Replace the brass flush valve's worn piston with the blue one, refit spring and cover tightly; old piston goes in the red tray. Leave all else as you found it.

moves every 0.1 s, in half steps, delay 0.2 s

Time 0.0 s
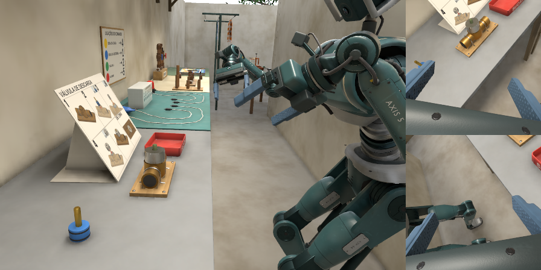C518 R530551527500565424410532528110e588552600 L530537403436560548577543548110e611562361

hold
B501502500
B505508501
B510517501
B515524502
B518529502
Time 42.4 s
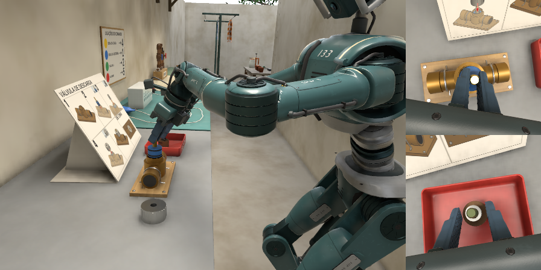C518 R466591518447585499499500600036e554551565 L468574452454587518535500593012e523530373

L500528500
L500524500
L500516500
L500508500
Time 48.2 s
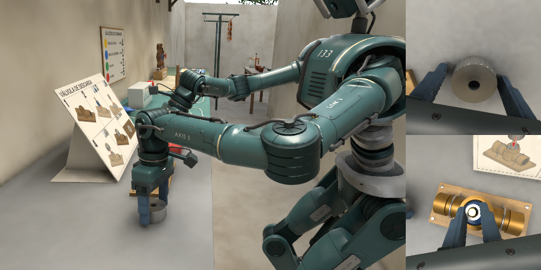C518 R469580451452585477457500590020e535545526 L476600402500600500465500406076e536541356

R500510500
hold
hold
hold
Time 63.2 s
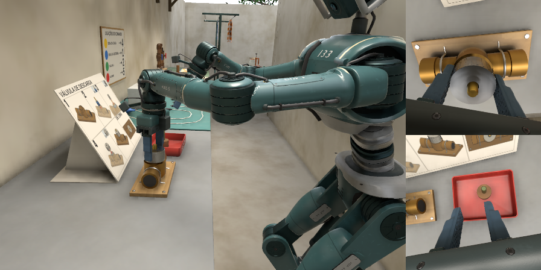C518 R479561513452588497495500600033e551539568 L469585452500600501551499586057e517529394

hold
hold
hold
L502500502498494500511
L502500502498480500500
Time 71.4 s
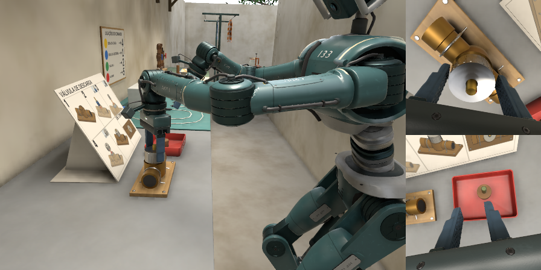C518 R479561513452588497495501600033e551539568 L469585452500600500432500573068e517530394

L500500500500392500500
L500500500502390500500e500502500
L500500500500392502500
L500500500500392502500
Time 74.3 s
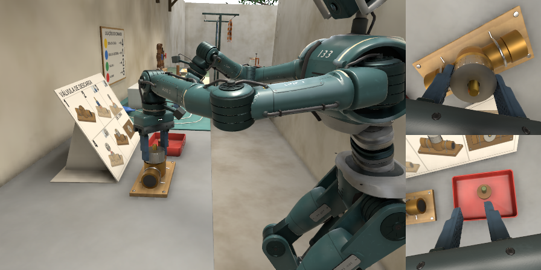C518 R479561513452588497495500600033e551539568 L469585452500600499421500439057e517533394

L499500506500612498500
L500500504500612498500
L500498504500610498500e498490502
L500498504500610498500
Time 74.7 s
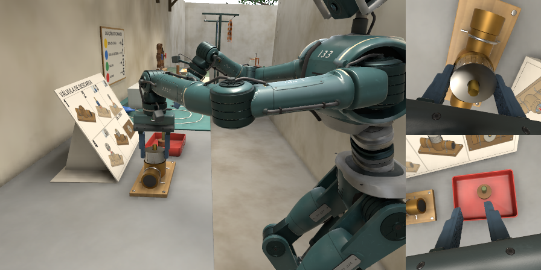C518 R479561513452588497495500600033e551539568 L469585452499600499400499505057e517532394

L499498506498612498500
L499498506498594498500
L500498504498560498500
L500498504498536498500
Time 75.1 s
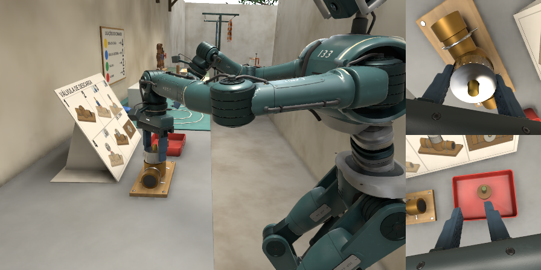C518 R479561513452588497495500600033e551539568 L469585452499600500441499581057e517531393

L498498504498530498500
L498498504498524498500
L498498504498518498500
L498498504498514500500
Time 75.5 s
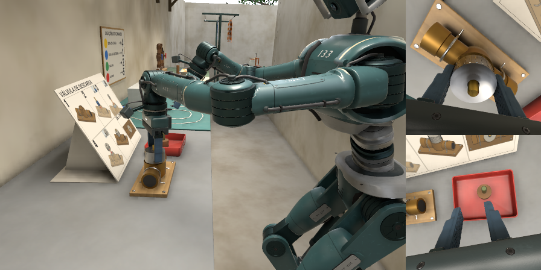C518 R479561513452588497495500600033e551539568 L469585452499600501463499593057e517531393

L498498504498512500500
L499498506500512500500
L499498506500512500500
L499498506500512500500
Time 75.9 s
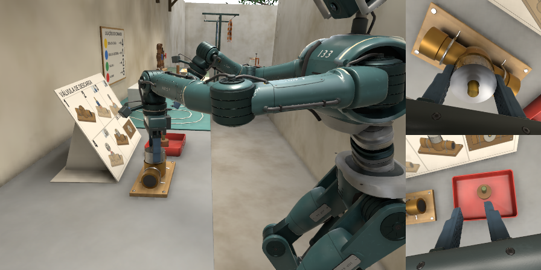C518 R479561513452588497495500600033e551539568 L469585452500600500469500595057e517530394

L500500500500500500500
hold
hold
hold
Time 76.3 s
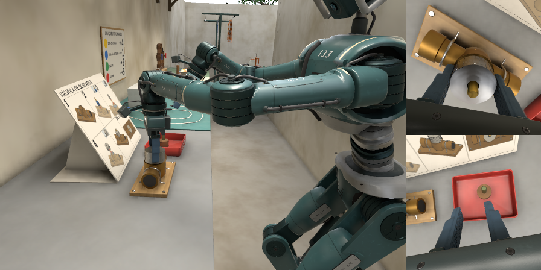C518 R479561513452588497495500600033e551539568 L469585452500600500473500596057e517530394

hold
L500500502500498500527
hold
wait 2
L500500498
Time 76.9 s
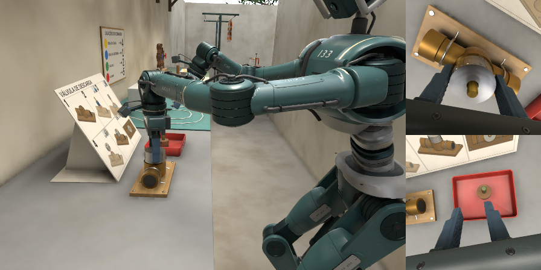C518 R479561513452588497495501600033e551539568 L469585452500600500472499596070e517531394

hold
hold
L500492500
L500480500
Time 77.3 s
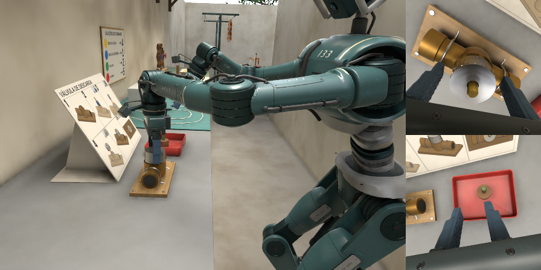C518 R479561513452588497495501600033e551539568 L469585452500600500471500596084e517531394

L500464500
L500450500
L500444500
L502450500
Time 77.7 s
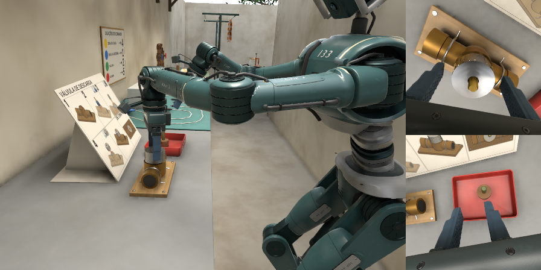C518 R479561513452588497495501600033e551539568 L469580452500600500471500596084e516527393

L511462479501500510500
L526476451503500525500
L539482430506500533500
L543482427508500535500e547498379
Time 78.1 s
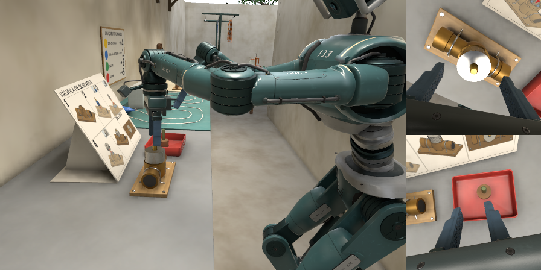C518 R479561513452588497495501600033e551539568 L470571451497600500472499596084e517524391

L541480428508500535500e554492390
L539480432506500533500
L538480436505500529500
L530484449503500523500
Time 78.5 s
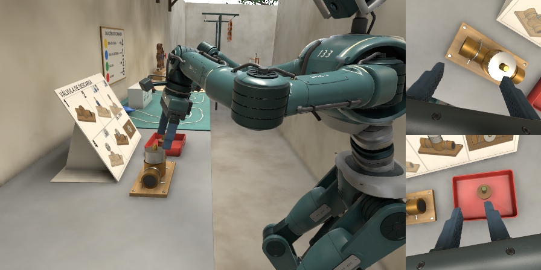C518 R479561513452588497495501600033e551539568 L478567435471596505473487595084e526524365

L521490464502502516500
L510496481501500508500
hold
L500500500500500500500
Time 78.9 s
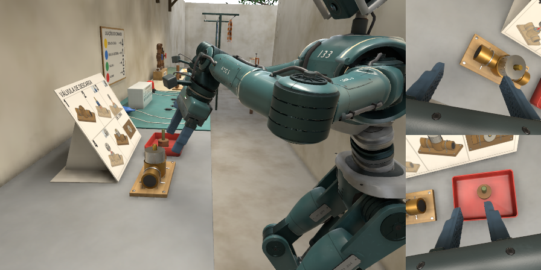C518 R479561513452588497495501600033e551539568 L485563424454588508477479595084e538524350

hold
hold
hold
hold
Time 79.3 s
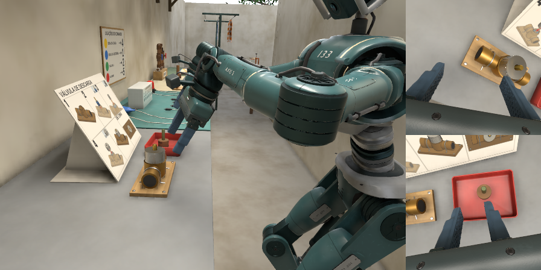C518 R479561513452588497495501600033e551539568 L486563424453588508477479595084e538524350

hold
hold
hold
hold
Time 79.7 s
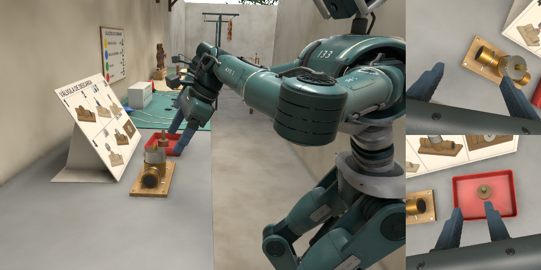C518 R479561513452588497495501600033e551539568 L485563424454588508477479595084e538524350

done
